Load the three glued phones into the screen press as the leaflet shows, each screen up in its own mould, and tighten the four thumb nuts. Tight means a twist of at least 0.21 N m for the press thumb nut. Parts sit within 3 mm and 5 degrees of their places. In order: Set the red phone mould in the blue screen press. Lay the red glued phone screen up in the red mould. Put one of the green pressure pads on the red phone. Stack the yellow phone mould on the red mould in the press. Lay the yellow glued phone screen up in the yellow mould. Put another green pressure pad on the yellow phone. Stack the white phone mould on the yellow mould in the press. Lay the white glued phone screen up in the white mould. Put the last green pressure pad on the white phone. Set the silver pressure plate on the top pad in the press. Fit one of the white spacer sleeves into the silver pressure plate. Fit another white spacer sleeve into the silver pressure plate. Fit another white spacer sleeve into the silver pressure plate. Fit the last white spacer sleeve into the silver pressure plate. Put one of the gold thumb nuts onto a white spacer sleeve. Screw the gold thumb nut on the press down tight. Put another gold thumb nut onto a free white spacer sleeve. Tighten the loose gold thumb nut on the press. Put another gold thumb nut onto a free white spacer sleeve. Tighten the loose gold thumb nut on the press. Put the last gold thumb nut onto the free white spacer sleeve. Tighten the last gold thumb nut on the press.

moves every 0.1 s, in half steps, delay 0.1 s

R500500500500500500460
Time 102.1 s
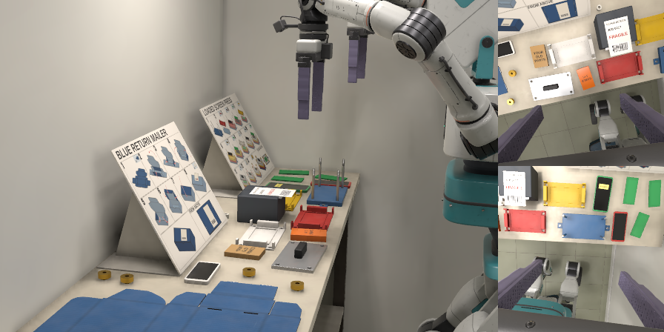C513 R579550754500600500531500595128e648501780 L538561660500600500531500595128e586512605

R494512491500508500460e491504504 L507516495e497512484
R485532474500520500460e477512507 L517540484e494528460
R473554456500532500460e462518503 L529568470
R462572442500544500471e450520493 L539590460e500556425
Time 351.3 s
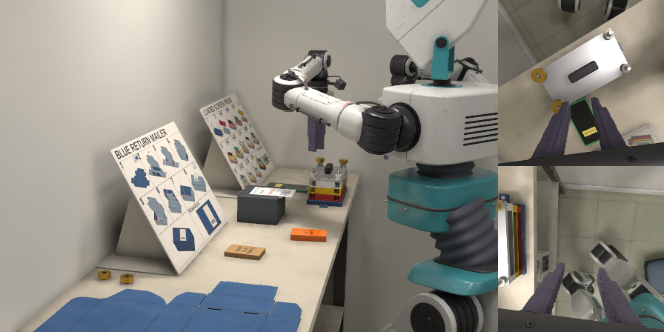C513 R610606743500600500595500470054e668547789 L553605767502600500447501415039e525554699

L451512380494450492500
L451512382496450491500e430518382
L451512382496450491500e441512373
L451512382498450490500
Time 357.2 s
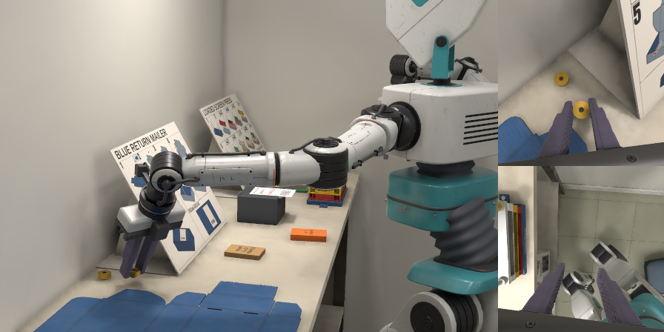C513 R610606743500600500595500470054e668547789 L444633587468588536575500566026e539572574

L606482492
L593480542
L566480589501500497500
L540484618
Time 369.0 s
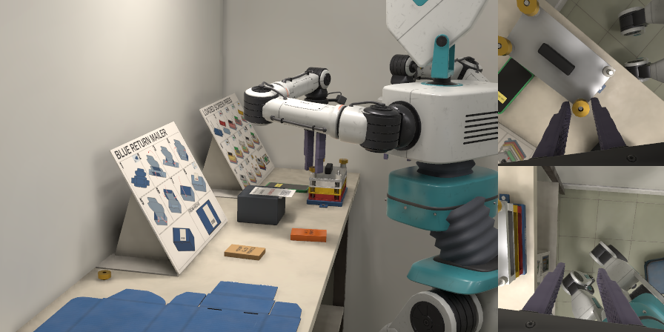C513 R610606743500600500595500470054e668547790 L550615744500600501565500424035e509559681

L500498500500388500500
L500498500499388498500
L500500500499388498500e502488499
L500500500500388500500
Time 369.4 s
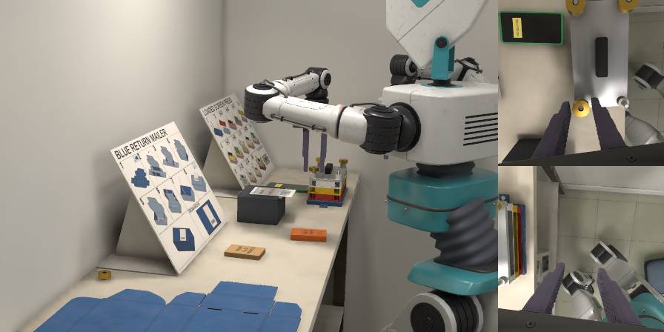C513 R610606743500600500595500470054e668547789 L550615744500600500600500498035e510557681

L500500500500386500500
L500500500502386499500
L500500500500388500500e498490496
L500500500500388500500
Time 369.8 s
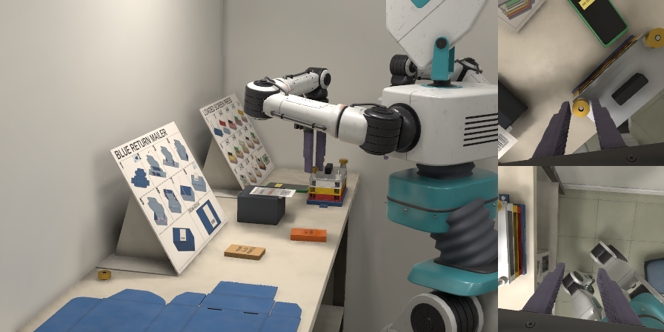C513 R610606743500600500595500470054e668548789 L550615744500600500568500574035e510555680

L500500500500388500500
L500502500500388500500e501490497
L500500500502394499481
L500498500502434499500
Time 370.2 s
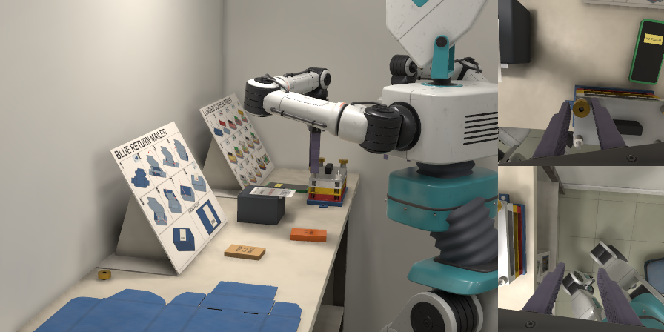C513 R610606743500600500595500470054e668547789 L550616743500600500490500600035e510553680

L500500500500476500500
hold
hold
hold
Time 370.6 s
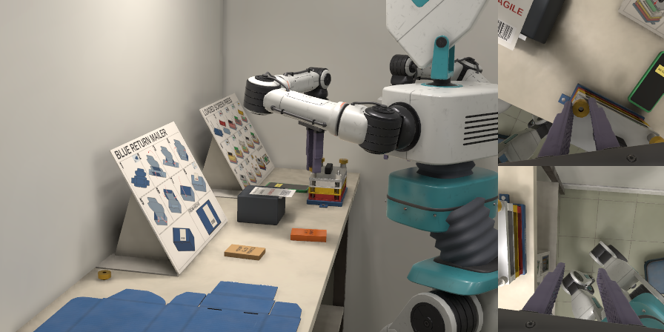C513 R610606743500600500595500470054e668547789 L550615744500600501461499592026e510552680

hold
hold
L500500500500548500500
L500500500500594500500e501504502
L500500500500610500500
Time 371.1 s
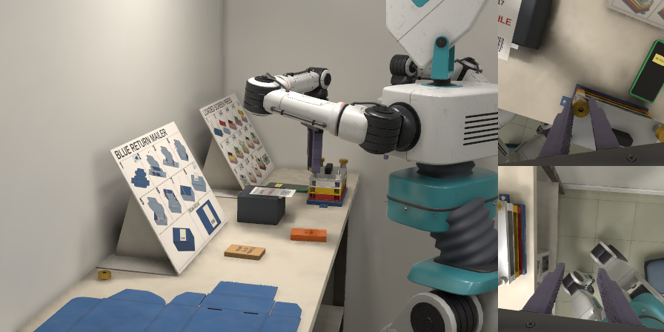C513 R610606743500600500595500470054e668547789 L550615744500600501485499599026e510553680

L500500500498612501500
L500500500498614501500
L500500500500612500500e498508501
L500500500500612500500
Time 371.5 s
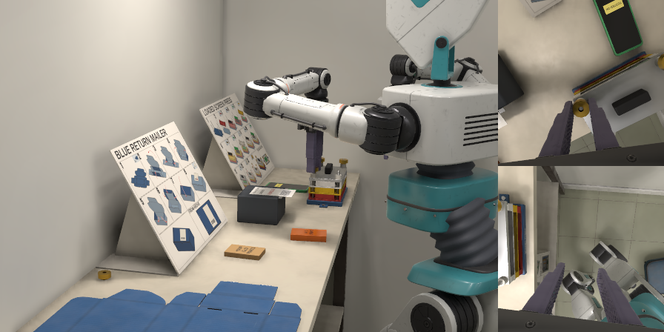C513 R610606743500600500595500470054e668547789 L550615744500600500563500577025e510555680

L500500500500612500500
L500500500500612500500e501506502
L500500500500614500500
L500500500500614500500
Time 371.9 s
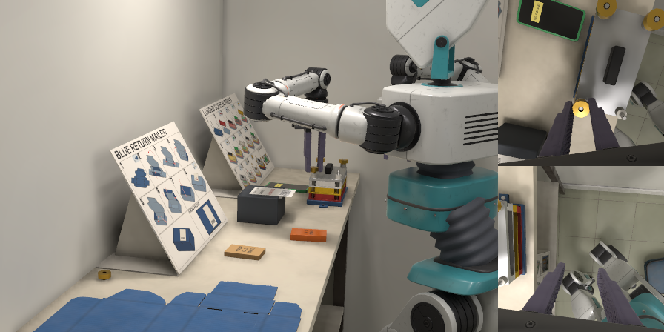C513 R610606743500600500595500470054e668547789 L550615744500600500600500505025e509557681

L499500498501612502500
L499500498501612502500e501502502
L500500500500612500500
L500500500501612502500
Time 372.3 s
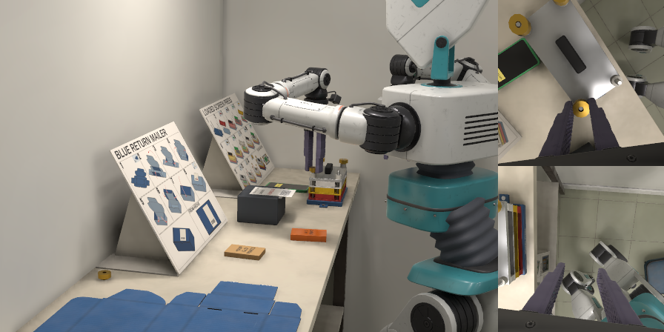C513 R610606743500600500595500470054e668547789 L550615744500600500570500428025e509559681

L500500500501612502500
L500500500500614500500e501502502
L500500500500614500500
L500500500501612502500
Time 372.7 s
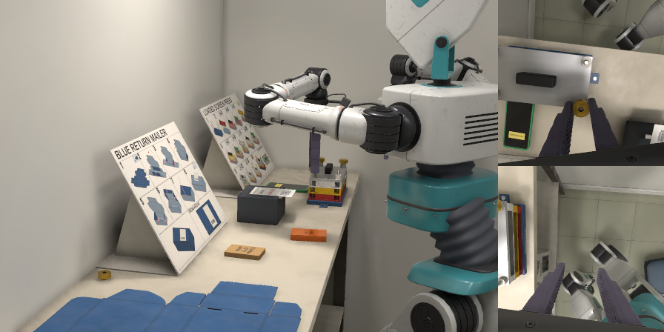C513 R610606743500600500595500470054e668547789 L550615744500600500493500400025e509560681

L500500500501612502500
L500500500500612500500e500502500
L500500500500612500500
L500500500500612500500
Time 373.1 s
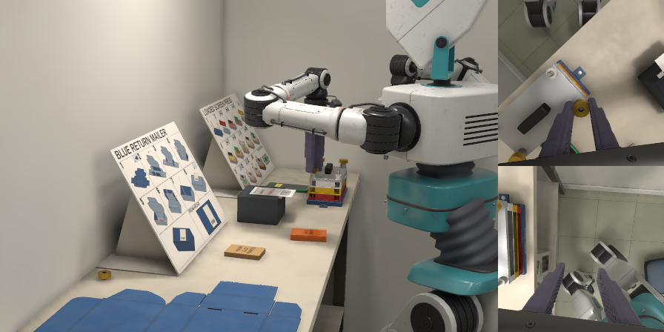C513 R610606743500600500595500470054e668547789 L550616744500600500421500439025e510561682

L500500500500614500500
L500500500500614500500e500500500
L500500500500604500510
L500500500500566500500
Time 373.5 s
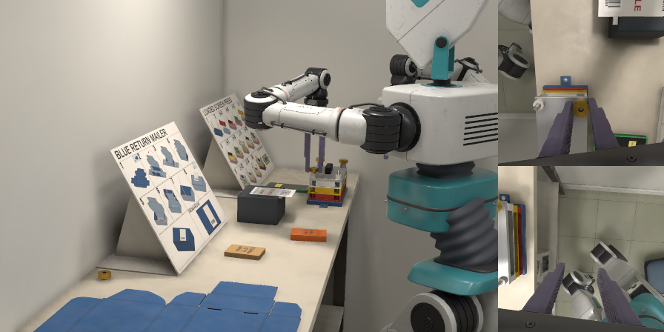C513 R610605743500600500595500470054e668547789 L550616744500600500402500518025e510562682

hold
hold
hold
hold
L500500500500454500500
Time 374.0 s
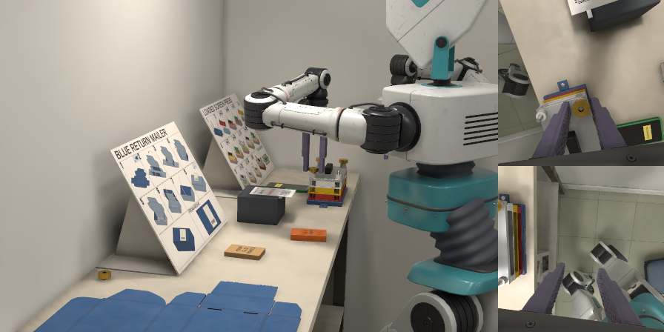C513 R610606743500600500595500470054e668547789 L550616744500600500407500536035e510563682

L500500500500408500500
L500500500500390500500e498492496
L500502500500388500500
L500500500500388500500
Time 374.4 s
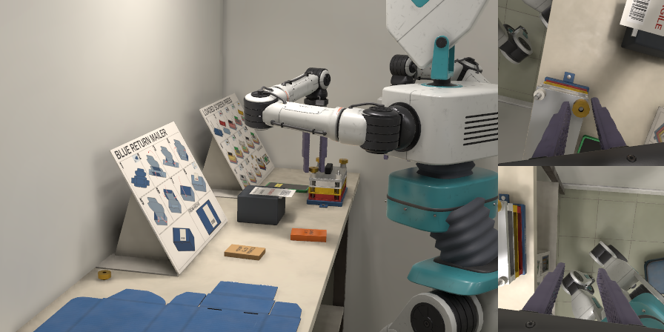C513 R610606743500600500595500470054e668547789 L550616744500600500404500473035e510562682

L500500500500390500500
L500500500500390500500e498492496
L500500500500388500500
L500500500500388500500
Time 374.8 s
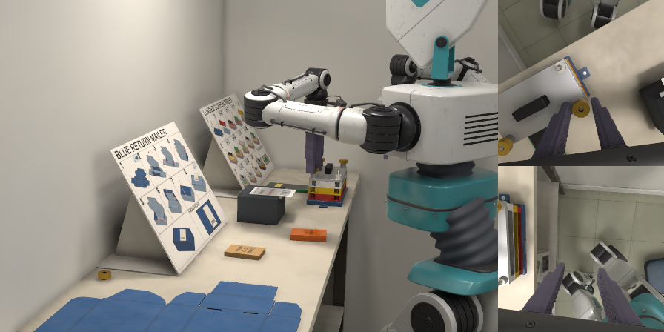C513 R610606743500600500595500470054e668547789 L550616744500600500455500411035e509561681

L500500500500390500500
L500500500500390500500e498492496
L500500500500388500500
L500500500500388500500
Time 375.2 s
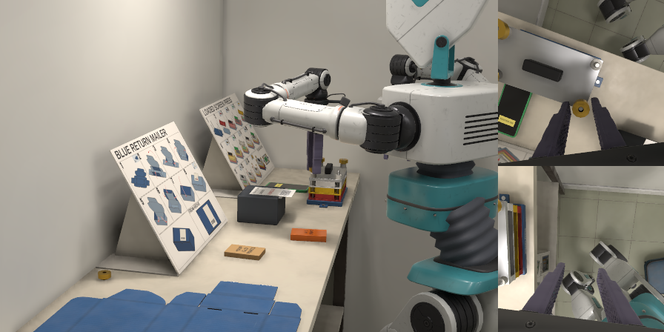C513 R610606743500600500595500470054e668547789 L550616744500600501536501407035e509560681

L500500500500388500500e503488501
L500500500500390500500
L500498500499390498500
L500500500499388498500
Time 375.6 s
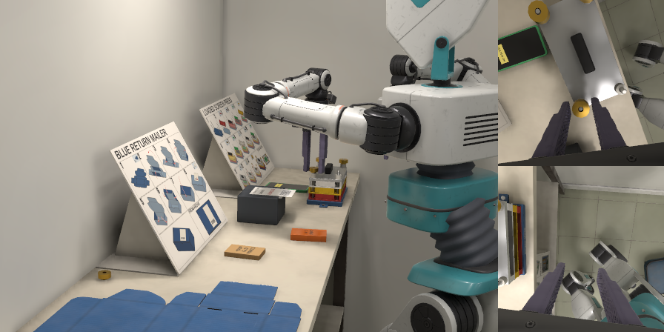C513 R610606743500600500595500470054e668548789 L550616744500600500593501464035e510558681

L500500500500388500500e498490496
L500500500500388500500
L500500500500388500500
L500502500500390500500e501490497
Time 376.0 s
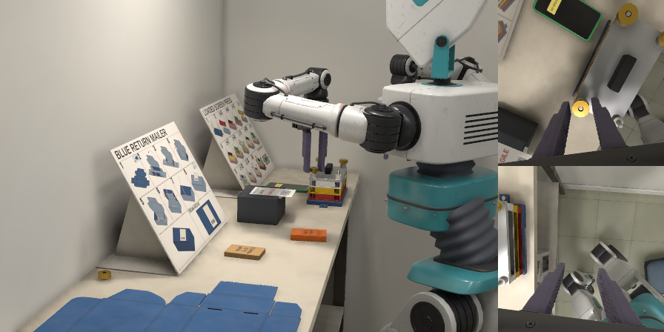C513 R610605743500600500595500470054e668547789 L550615744500600500593500536035e510556681

L500500500500390500500
L500498500500388500500
L500500500500388500500
L500500500502390499500e501486497
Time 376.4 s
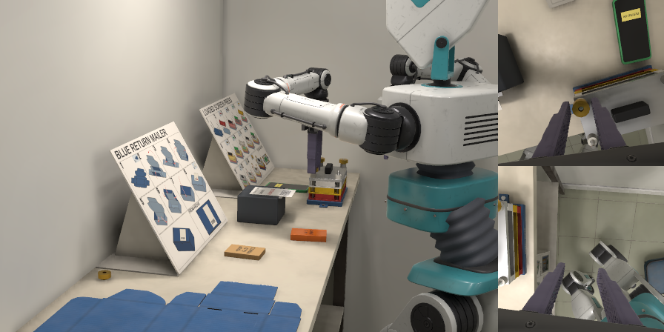C513 R610606743500600500595500470054e668547789 L550616744499600500526500596035e510555681

L500500500502398499500
L500498500502434499500
hold
L500500500
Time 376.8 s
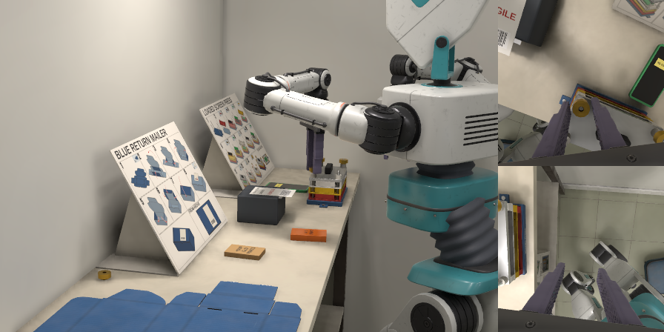C513 R610606743500600500595500470054e668547789 L550616744500600501469499595035e510553680

L500500500500500500481
hold
hold
hold
hold
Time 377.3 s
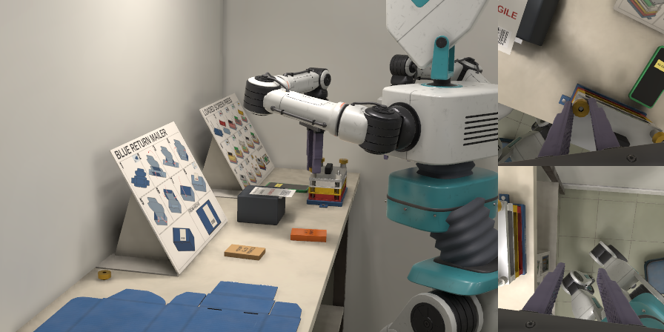C513 R610606743500600500595500470054e668547789 L550616744500600501467499594026e510553680

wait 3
L500500500500550500500
L500500500500600500500
L500500500498618501500e498510501
L500500500498620501500
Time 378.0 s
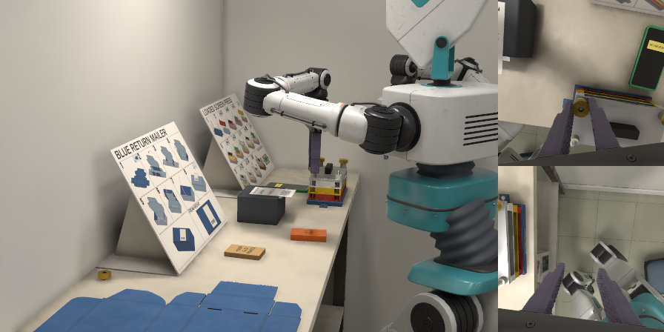C513 R610606743500600500595500470054e668547789 L550616744500600501503499600026e510554680

L500500500500620500500
L500502500500620500500e500504500
L500502500500620500500
L500502500500620500500
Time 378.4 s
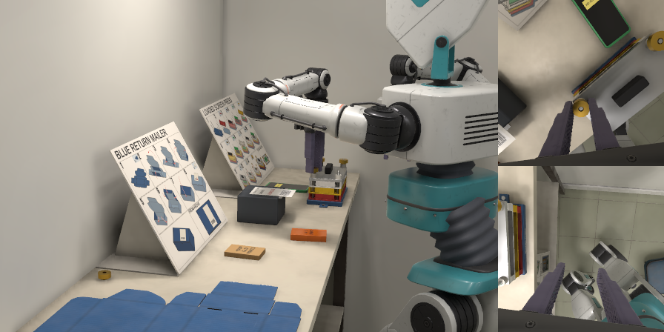C513 R610606743500600500595500470054e668547789 L550616744500600500580500560026e510556680

L500502500500620500500
L500502500501620502500e502504504
L500502500501620502500
L500502500501620502500
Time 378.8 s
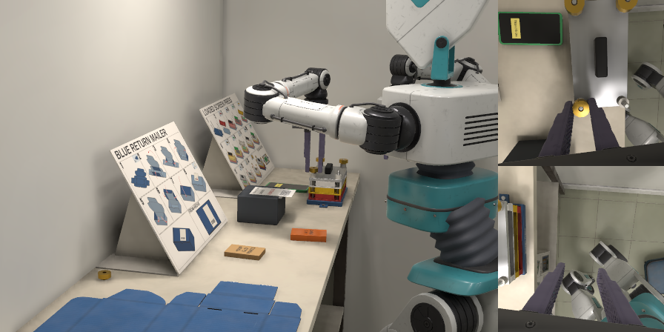C513 R610606743500600500595500470054e668547789 L550616744500600500597500475025e509558681

L500500500500620500500
L500500500500620500500e501502502
L500500500501620502500
L500500500500620500500
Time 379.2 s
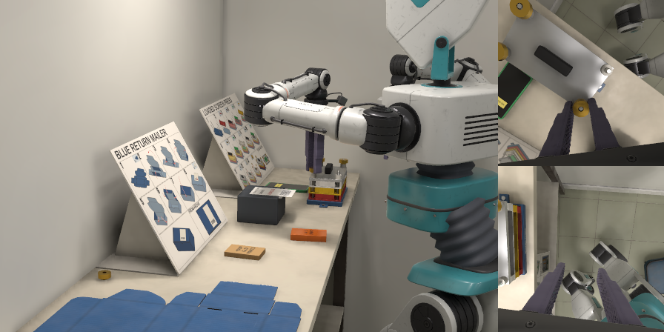C513 R610606743500600500595500470054e668547789 L550616744500600500541500409025e510559681

L500500500500620500500
L500500500500620500500e501502502
L500500500500620500500
L500500500500620500500
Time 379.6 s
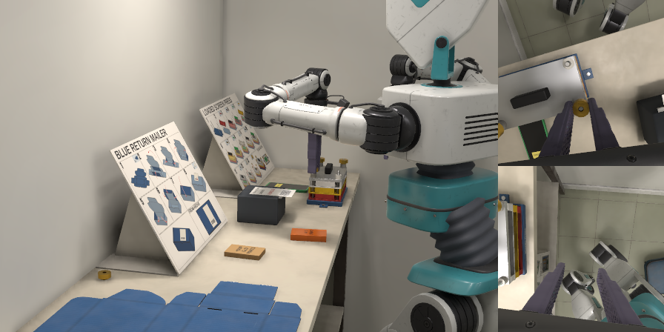C513 R610606743500600500595500470054e668547789 L550616744500600500454500411025e510561681

L500500500500620500500
L500500500500620500500e500502500
L500500500500620500500
L500500500500612500510
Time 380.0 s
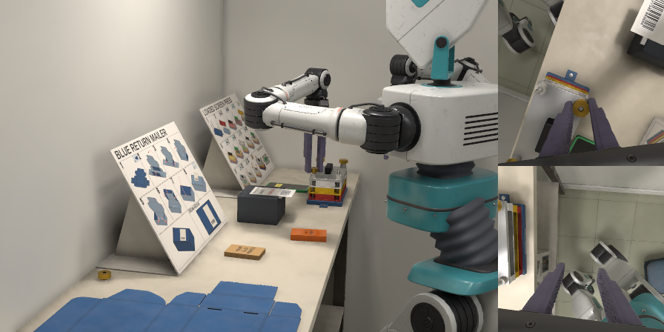C513 R610606743500600500595500470054e668547789 L550616744500600500402500480025e510562682

L500500500500570500500
L500500500500526500500
hold
hold
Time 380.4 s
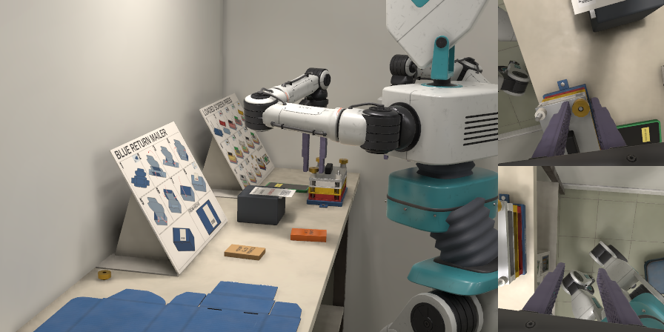C513 R610606743500600500595500470054e668547789 L550616744500600500406500534035e510563682

hold
L500502500500454500500
L500502500500406500500e499494498
L500500500500388500500
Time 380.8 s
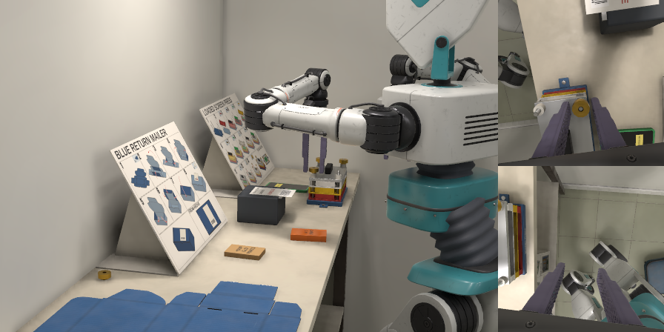C513 R610606743500600500595500470054e668547789 L550616744500600500402500521035e510563682

L500498500500388500500
L500500500500388500500e498492496
L500500500500388500500
L499498498500388500500
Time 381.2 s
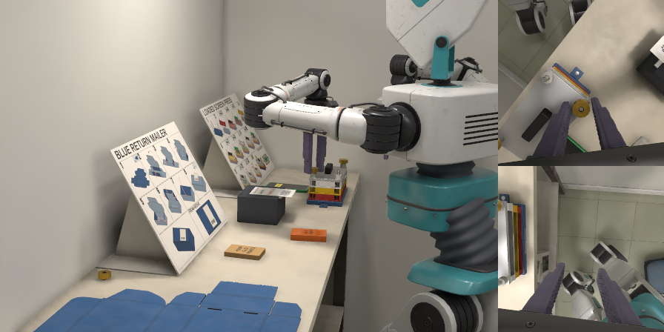C513 R610606743500600500595500470054e668547789 L550616744500600500426500433035e510562682

L500500500500388500500
L500500500500388500500e498492496
L500500500500388500500
L500500500500388500500
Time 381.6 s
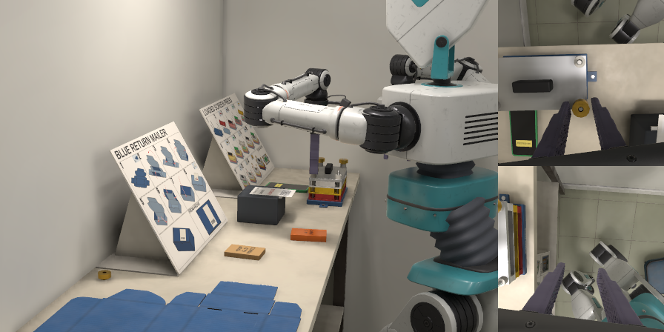C513 R610606743500600500595500470054e668547789 L550616744500600500500500400035e509561681

L500502500500390500500e499494498
L500500500500390500500
L500498500500388500500
L500500500500388500500e502488499
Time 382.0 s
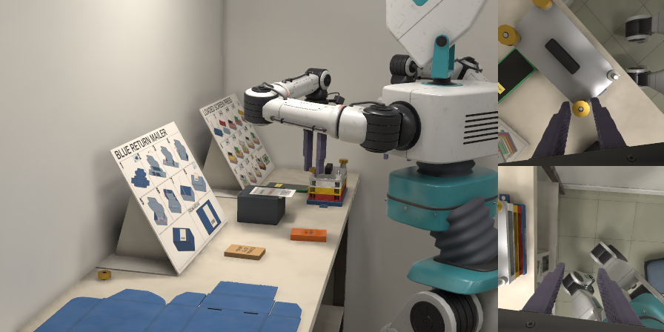C513 R610606743500600500595500470054e668547790 L550616744500600500574500433035e509559681

L500500500500388500500
L500500500500388500500
L500500500499388498500
L500500500501388497500e498492496
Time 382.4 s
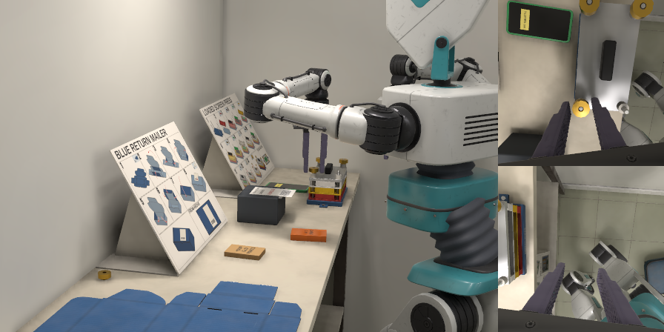C513 R610606743500600500595500470054e668547789 L550616744499600500599501510035e510558681

L500500500500388500500
L500500500500388500500
L500502500500388500500e501490497
L500500500500388500500
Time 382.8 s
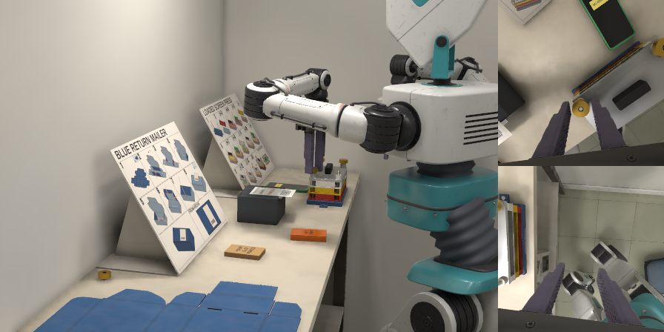C513 R610606743500600500595500470054e668547789 L550616744500600500559500581035e510556681

L500498500500388500500
L500500500500388500500
L500500500502396499481e501486497
L500500500502436499500
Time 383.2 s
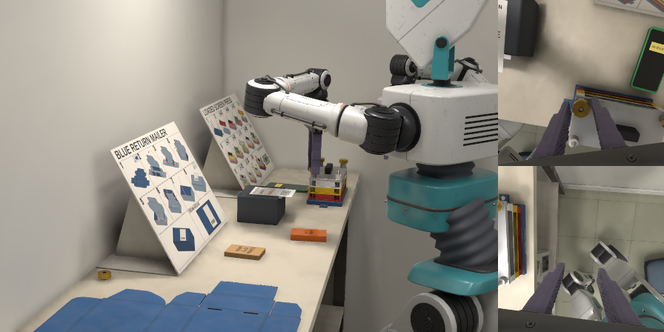C513 R610606743500600500595500470054e668547789 L550616744500600500480500598035e510554680

L500498500500476500500
L500500500
hold
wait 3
L500500500500550500500
